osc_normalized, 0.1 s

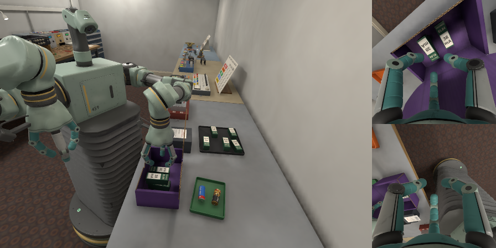R 340 -293 238, 0 1 -100, -97 26 0, 36, tips 0 -26 146, 22 13 147, -22 13 146. L 500 -75 134, 1 0 -100, -47 88 0, 47, tips 0 32 146, 27 -16 146, -27 -16 146. Base. Camera 797 -433 576, -42 74 -53, 84 53 7

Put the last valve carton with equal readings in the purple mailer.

[0.000, 0.003, 0.001, 0.000, 0.000, 0.000, 0.49, 0.000, 0.000, 0.000, 0.000, 0.000, 0.000, 0.000, 0.000, 0.000, -0.076, 0.124, 0.002, -0.001, -0.002, -0.082, 0.34, 0.000, 0.000, 0.000, 0.000, 0.000, 0.000, 0.000, 0.000, 0.000, 0.000, 0.000, 0.000]
